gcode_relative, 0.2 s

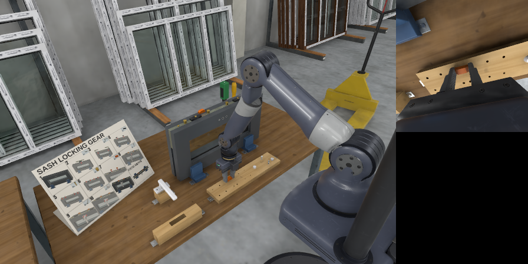R 490 81 774, -1 0 -100, 0 -100 0, 32. Base. Camera -145 659 1629, 68 -46 -57, -59 -81 -6

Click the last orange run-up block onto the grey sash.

G91 G1 X0.0 Y0.0 Z0.0 A0.0 B0.0 C0.0 S0.3
